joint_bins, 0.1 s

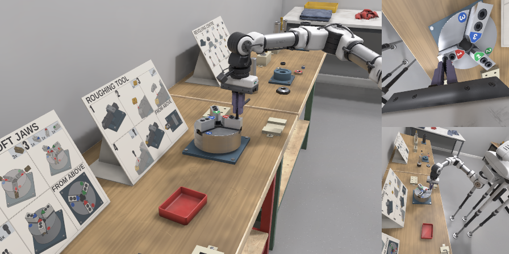R joints 49 101 -86 100 -78 92 -31, 748 11 154, -1 -1 -100, 99 -15 -1, 8. Torso joints 626. Base. Camera 378 1203 688, 37 -82 -43, -91 -41 -1

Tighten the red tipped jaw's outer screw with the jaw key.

128 128 128 128 128 128 122 0 128 128 128 128
